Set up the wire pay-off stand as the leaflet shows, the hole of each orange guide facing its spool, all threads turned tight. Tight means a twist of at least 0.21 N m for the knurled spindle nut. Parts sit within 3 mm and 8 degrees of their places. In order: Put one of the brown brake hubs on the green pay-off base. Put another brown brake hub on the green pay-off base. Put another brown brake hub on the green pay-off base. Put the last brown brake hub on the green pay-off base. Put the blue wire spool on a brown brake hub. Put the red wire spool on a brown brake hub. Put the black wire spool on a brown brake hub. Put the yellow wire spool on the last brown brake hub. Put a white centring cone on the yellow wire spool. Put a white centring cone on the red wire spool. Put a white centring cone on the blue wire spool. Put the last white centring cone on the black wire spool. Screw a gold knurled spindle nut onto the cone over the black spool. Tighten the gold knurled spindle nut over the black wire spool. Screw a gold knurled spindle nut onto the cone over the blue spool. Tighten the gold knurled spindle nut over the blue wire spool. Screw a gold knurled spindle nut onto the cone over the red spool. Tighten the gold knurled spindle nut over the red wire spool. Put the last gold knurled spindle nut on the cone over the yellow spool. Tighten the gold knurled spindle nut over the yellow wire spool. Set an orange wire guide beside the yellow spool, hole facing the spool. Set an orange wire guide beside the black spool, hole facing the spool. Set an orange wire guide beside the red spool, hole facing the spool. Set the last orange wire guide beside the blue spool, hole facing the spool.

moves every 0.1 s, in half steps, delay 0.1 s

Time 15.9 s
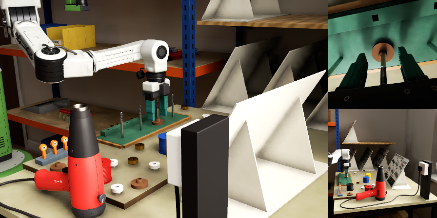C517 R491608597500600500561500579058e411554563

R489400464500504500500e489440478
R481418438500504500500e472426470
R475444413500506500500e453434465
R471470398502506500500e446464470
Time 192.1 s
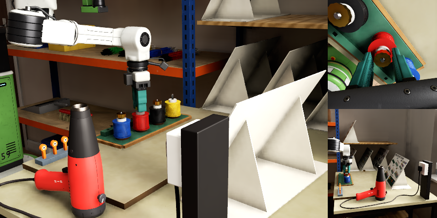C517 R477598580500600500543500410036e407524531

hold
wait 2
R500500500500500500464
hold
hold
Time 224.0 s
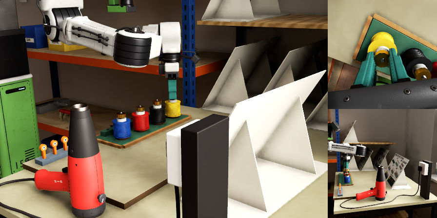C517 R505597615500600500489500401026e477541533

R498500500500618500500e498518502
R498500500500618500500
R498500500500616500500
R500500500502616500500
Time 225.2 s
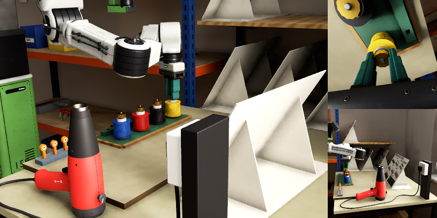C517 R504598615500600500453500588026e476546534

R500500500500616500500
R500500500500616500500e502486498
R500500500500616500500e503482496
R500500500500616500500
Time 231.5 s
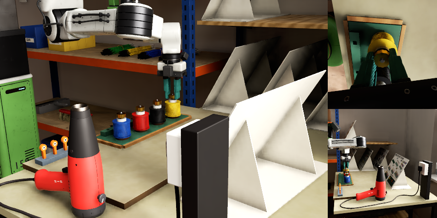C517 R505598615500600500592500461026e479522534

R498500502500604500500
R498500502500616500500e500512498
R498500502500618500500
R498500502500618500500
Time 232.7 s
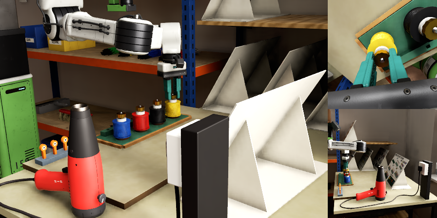C517 R504598615500600499408500461026e478532534

R498500500500618500500e496520497
R498500500500618498500
R498500500500618498500
R498500500500618500500e496522499
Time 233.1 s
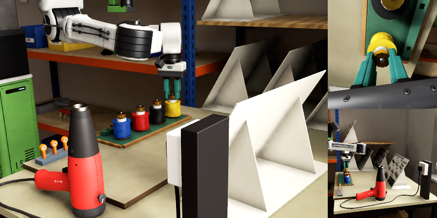C517 R505598615500600500409500542026e478536533

R498500500500618500500
R496500499500616500500
R496500499500616500500e494520497
R496500499500618500500
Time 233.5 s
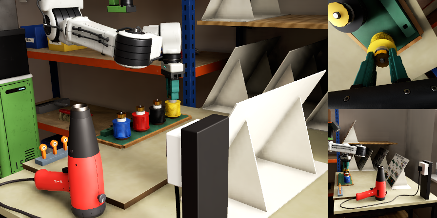C517 R505598615500600499472500596026e477541534

R496500499500618500500
R498500500500618500500
R498500502500616500500e496524501
R498500502500616500500
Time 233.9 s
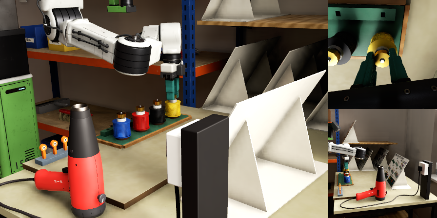C517 R505598615500600499553501585026e476546534

R498500502500592498500
R498500502500548498500
hold
R498500502502502500500
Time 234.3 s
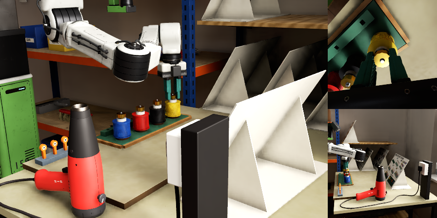C517 R505598615500600499592500538026e476550535

hold
hold
R498500502500500500510
hold
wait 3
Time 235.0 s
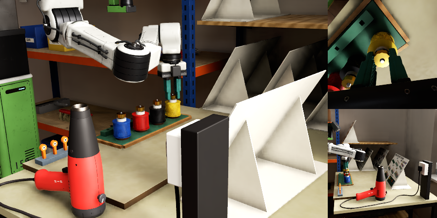C517 R505598615500600499593500537027e476550535

hold
R500498500502492500500
R500498500500452500500e501484494
R500500500500410500500
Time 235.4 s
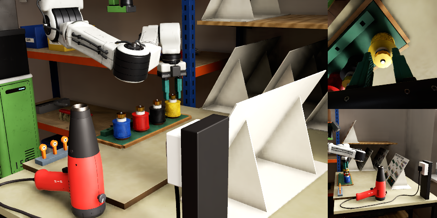C517 R504598615500600500592500539036e476550535

R500500500500388500500
R500500500500384500500e503474494
R500498500500382500500
R498498500500382500500
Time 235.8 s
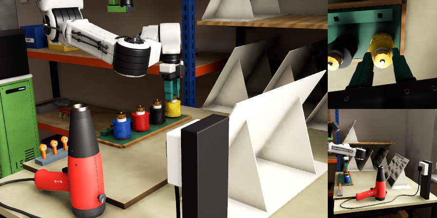C517 R504598615500600500542500591036e476545534

R498500500500382500500e503474496
R500500500500382500500
R500500500498382500500
R500498500500382500500
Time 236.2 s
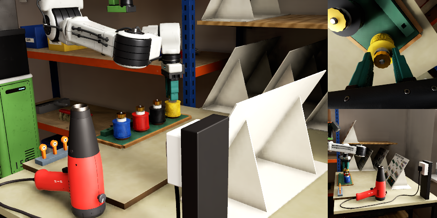C517 R504598615500600500459500591036e477540533

R500498500500382500500e504474501
R500500500500384500500
R500500500500384500500
R500498500500382500500e504478503
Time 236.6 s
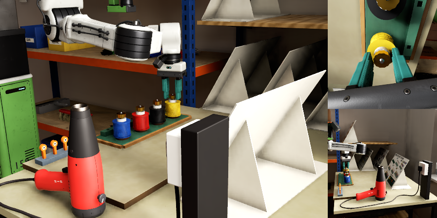C517 R504598615500600500404500528036e478535533

R500498500500382500500
R500500500500382500500
R500500500500382500500e504478503
R498498500500382500500
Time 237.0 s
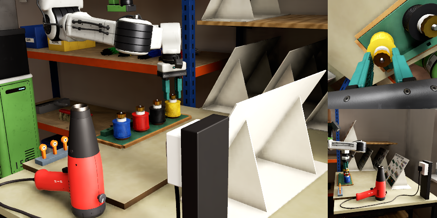C517 R504598615500600500416500446036e478531533

R498498500500382500500
R500500500500382500500
R500500502500382500500e504478503
R500500500500392500500
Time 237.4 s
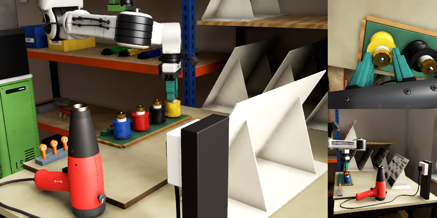C517 R504598615500600500486500401036e479527534

R500498500500430500500
R500498500
hold
hold
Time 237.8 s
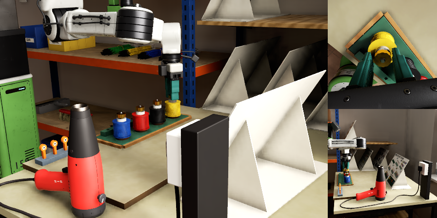C517 R504598615500600499537500407036e479525534

R500500500500500500464
hold
hold
hold
hold
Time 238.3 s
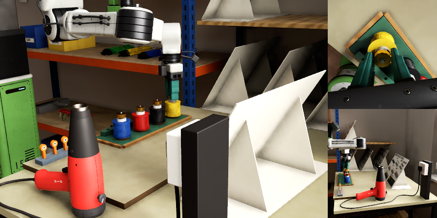C517 R504598615500600500537500407028e479525534

hold
R500500502500526500500
R500500502500572498500
R500500500500604498500e499514494
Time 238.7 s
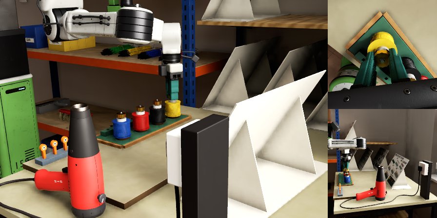C517 R504598615500600499531499405026e479525534

R500500500500616500500
R500500500500618500500
R500500500500618500500e497516495
R500500500500618500500
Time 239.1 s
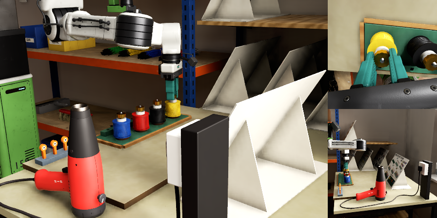C517 R504598615500600500454500411026e479529534

R500500500500618500500
R498500500500618498500
R498500500500618498500
R498500500500618500500e495518495
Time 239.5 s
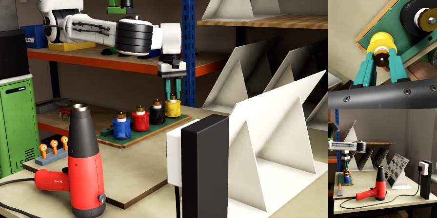C517 R504598615500600500403500477026e478533533

R498500500500618500500
R498500500500618500500
R498500500500616500500
R496500499500616500500e496518499
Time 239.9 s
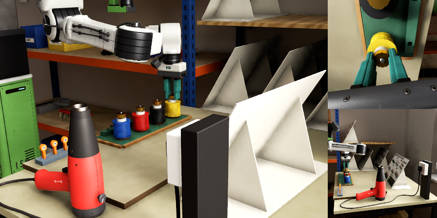C517 R505598615500600499419500559026e478538534

R496500499500618500500
R496500499500618500500
R496500499500618500500
R496500499500618500500e494522499
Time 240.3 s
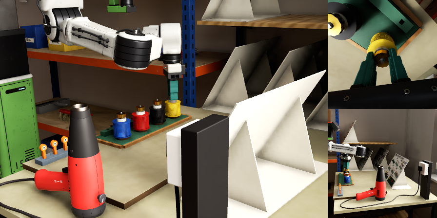C517 R505598615500600499491501600026e477542534

R496500499500618500500
R496500501500618498500
R496500501500618498500e494526501
R498500502502592500500
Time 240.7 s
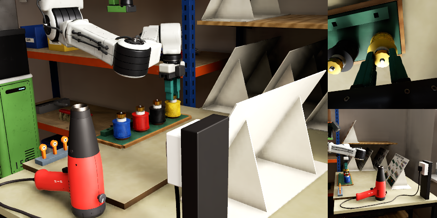C517 R505598615500600499570500572026e476548534

R498500502502546500500
hold
hold
R498500502500498500510
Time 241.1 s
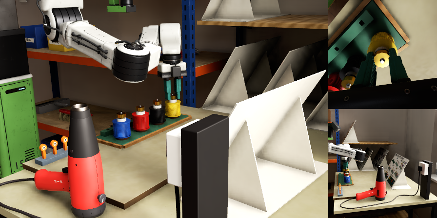C517 R505598615500600499593500537026e475550535

hold
hold
hold
R500498500500492500500
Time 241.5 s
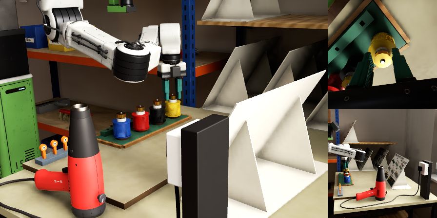C517 R504599615500600499593500537036e476550535

R500498500500452500500
R500498500500410500500
R498500500500388500500e503472494
R500500500500382500500
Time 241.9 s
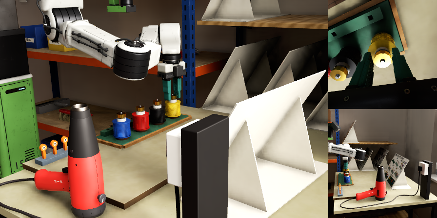C517 R504598615500600500568500573036e476549534

R500500500500382500500
R500500500500382500500e504476499
R498498500500382500500
R500498500500382500500
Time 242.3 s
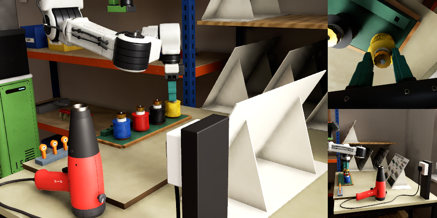C517 R504599615501600500489500599036e477543534

R500500500500384500500e504476501
R500500500500384500500
R500498500498382500500
R500498500498382500500e506472501
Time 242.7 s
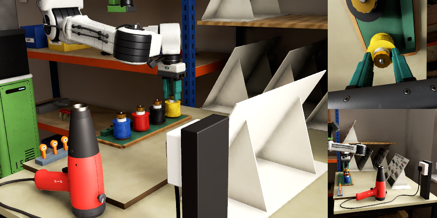C517 R504599615500600500418500557036e477538533

R500500500500382500500
R500500500500382500500
R500500500500382500500
R498498502500382500500e504478503
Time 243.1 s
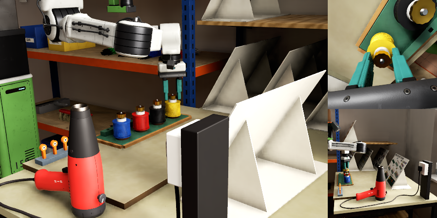C517 R504599615500600500403500475036e478534533

R498498500500384500500
R500500500500384500500e504474503
R500500500500382500500
R500498500500382500500
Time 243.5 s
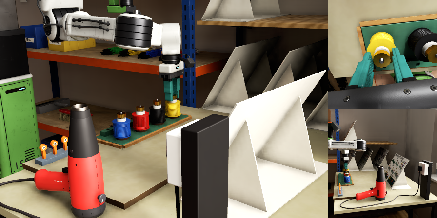C517 R504599615500600500455500411036e478529533

R500498500500382500500
R500500500500390500500e503478505
R500500500500430500500
hold
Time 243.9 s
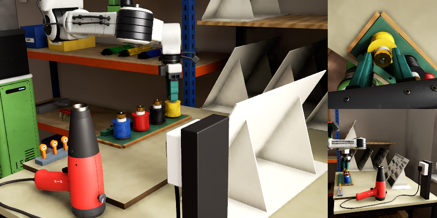C517 R504599615500600500533500405036e479525534

R500500500500496500500
hold
hold
R500498500500500500464
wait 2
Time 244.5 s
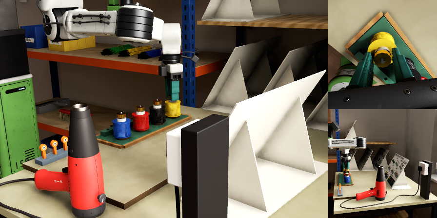C517 R504598615500600500538500407036e479524534

hold
hold
hold
R500500500500526500500
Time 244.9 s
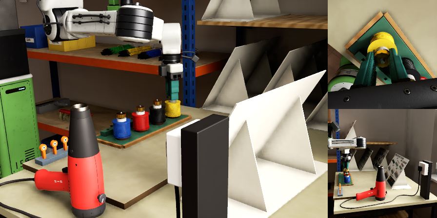C517 R504598615500600500538500407026e479524534

R500500500500572500500
R500500500500606498500
R500500500500618498500
R500500500500620500500e498516498
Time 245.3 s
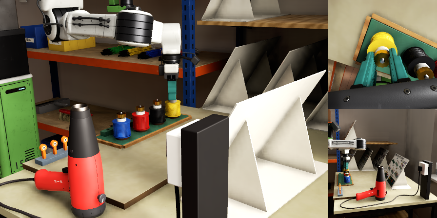C517 R504598615500600500483500401026e479527534

R500500500500618500500
R498500500500618500500
R498500500500620500500
R498500500500620500500
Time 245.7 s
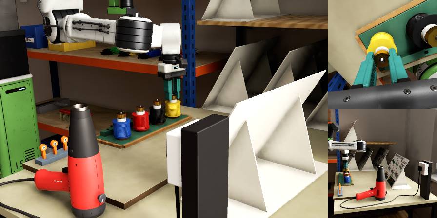C517 R504598615500600500414500449026e479531534

R498500500500618500500
R498500500500618500500e496520499
R498500500500620500500
R498500500500620500500e496518499
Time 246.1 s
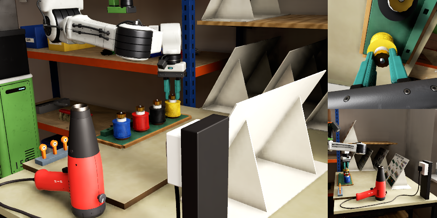C517 R505599615500600500405500532026e478536533

R498500500500618500500
R498500500500618500500
R496500499500620500500e494520497
R496500499500620500500
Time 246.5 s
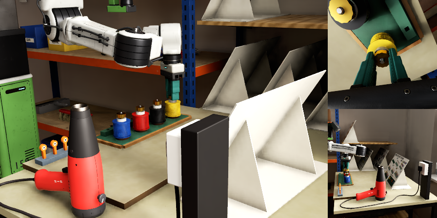C517 R505599615500600500463500593026e477540534

R496500499500620500500
R498500500500620500500
R498500500500622500500e495526503
R500500500500596500500
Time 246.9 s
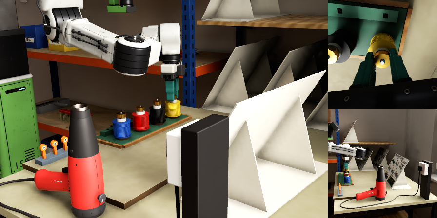C517 R504599615500600500546500589029e476546534

R500500500500548500500
R500500498500514500500
hold
hold
